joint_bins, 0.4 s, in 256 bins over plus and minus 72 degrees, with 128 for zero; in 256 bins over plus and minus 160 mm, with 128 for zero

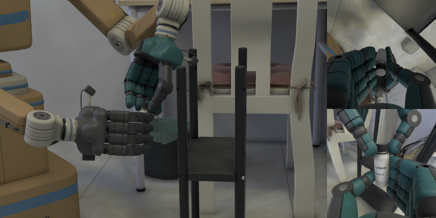R joints 46 -11 44 82 -53 -24, 634 224 433, 26 95 -17, 96 -23 18, 26, tips 0 -27 179, 43 25 183, 14 25 183, -14 25 183, -43 25 183. L joints 42 34 88 56 -102 -170, 629 260 506, 9 -39 -92, 98 -11 14, 25, tips 0 26 179, 43 -25 183, 14 -25 183, -14 -25 183, -43 -25 183. Torso joints 160. Camera 1800 -537 862, -78 57 -25, 59 81 -3

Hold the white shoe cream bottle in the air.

128 128 128 128 128 128 19 128 128 128 128 128 128 128 128 128 128 128 128 128 128 128 128 126 131 123 126 129 41 128 128 127 128 128 128 128 128 128 128 128 128 128 128 128 128
